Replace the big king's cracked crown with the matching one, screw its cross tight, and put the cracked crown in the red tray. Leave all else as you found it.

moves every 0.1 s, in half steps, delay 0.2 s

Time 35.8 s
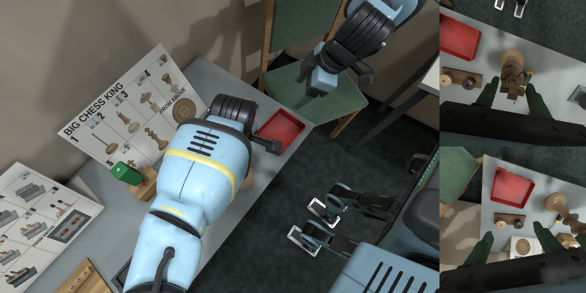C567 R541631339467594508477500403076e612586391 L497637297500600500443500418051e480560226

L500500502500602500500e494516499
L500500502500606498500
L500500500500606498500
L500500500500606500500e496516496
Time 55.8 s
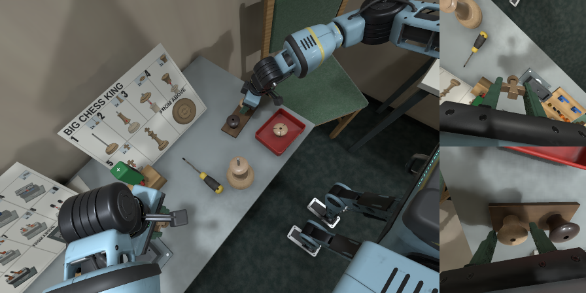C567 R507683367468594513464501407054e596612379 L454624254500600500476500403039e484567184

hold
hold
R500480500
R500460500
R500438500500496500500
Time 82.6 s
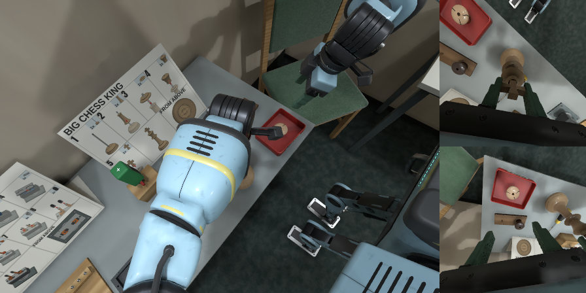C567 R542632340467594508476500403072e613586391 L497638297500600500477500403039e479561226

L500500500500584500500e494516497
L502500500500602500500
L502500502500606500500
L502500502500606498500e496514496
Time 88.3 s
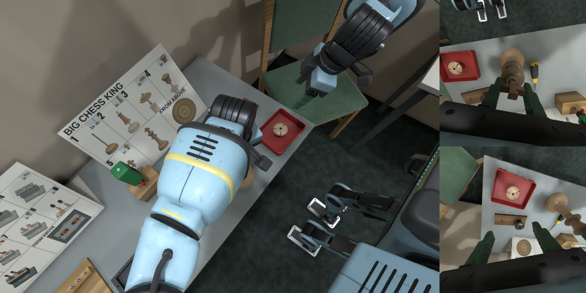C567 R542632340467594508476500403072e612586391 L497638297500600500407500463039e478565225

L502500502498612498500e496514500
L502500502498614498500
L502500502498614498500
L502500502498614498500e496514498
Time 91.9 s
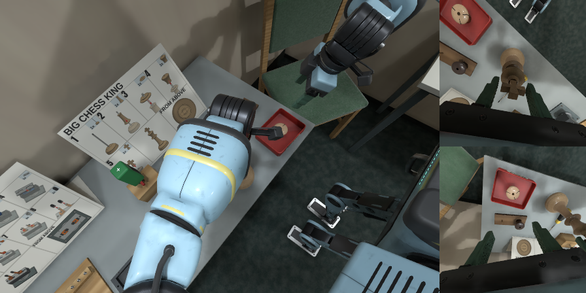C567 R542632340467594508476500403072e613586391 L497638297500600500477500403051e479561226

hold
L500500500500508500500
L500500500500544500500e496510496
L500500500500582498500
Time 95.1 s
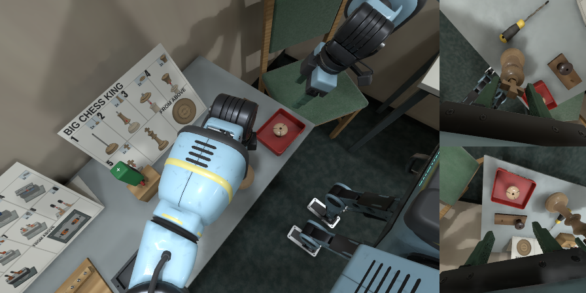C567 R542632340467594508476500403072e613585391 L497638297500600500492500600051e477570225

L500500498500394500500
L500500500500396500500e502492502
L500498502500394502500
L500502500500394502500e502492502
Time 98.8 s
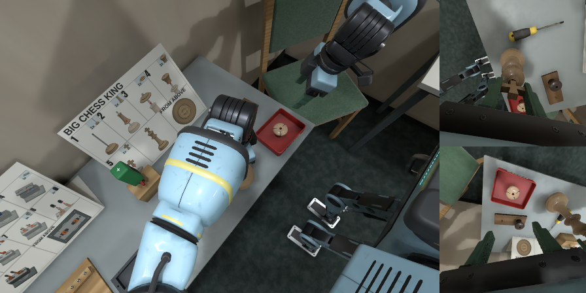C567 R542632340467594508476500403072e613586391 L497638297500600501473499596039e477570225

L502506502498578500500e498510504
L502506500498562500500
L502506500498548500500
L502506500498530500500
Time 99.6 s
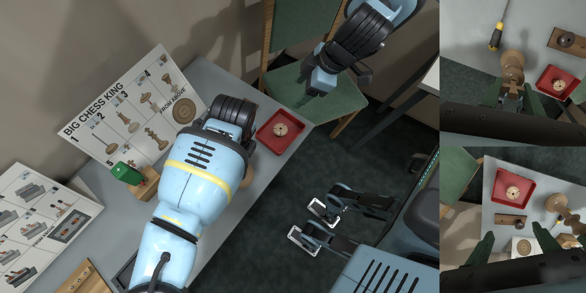C567 R542632340467594508476500403072e613586391 L497638298500600501552499586039e476571224

L502506496498506500500
L502506496
L502506496498502500500
hold
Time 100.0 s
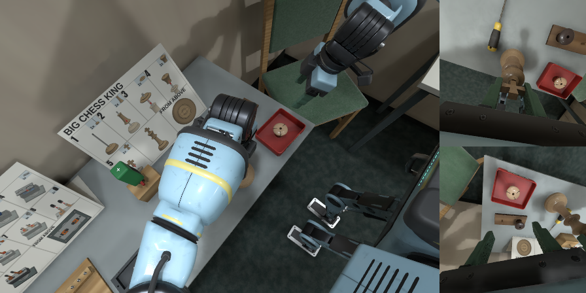C567 R542632340467594508476500403072e613586391 L497638298500600501555499583039e476571225

hold
L500500500500500500500
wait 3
L500500498500500500527
hold
hold
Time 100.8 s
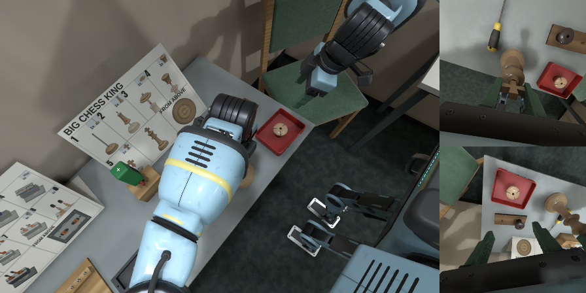C567 R542632340467594508476500403072e613586391 L497638298500600501556499583039e476571225

hold
hold
L500486498498500500500
L500466496
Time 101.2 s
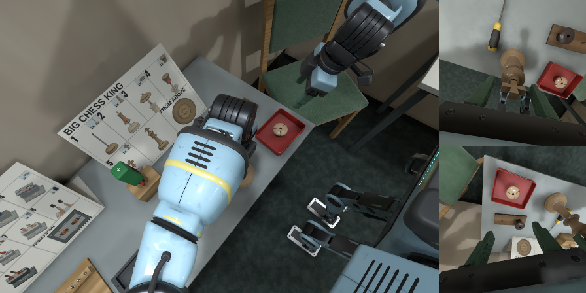C567 R542632340467594508476500403072e613586391 L497638298500600501556499583066e476571225

L497442494
L491424491
L471428475e504478463
L451450453e500496442
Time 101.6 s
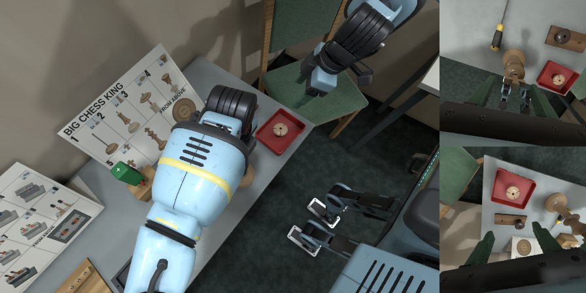C567 R542632340467594508476500403072e613586391 L497631297500600500556500583066e477568223

L437472440e501506432
L437482440e503506435
L451490453e503510449
L464492468e502508466
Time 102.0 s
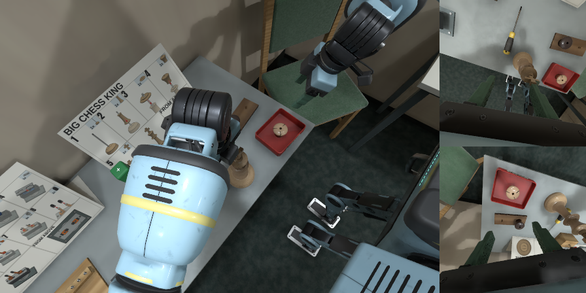C567 R542632340467594508476500403072e613585391 L486619286500600501556499583066e478565212

L482496482
L493498495
hold
hold
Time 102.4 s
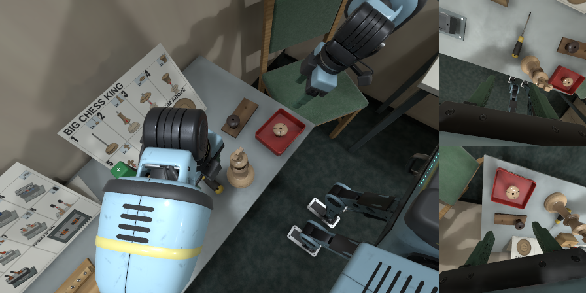C567 R542631340467594508476500403072e613585391 L480618280500600501556499583066e478567204

L500500500
hold
hold
hold
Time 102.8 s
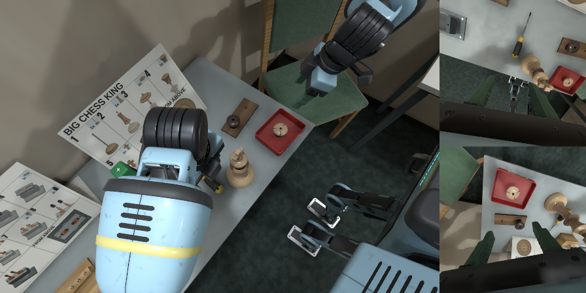C567 R542632340467594508476500403072e613586391 L480618280500600500556500583066e478567204

hold
hold
hold
hold
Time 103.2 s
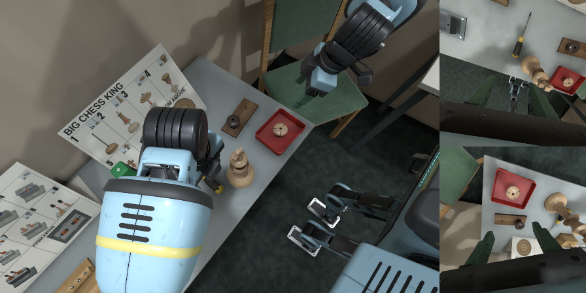C567 R542632340467594508476500403072e613585391 L480618280500600500556500583066e478567204

done
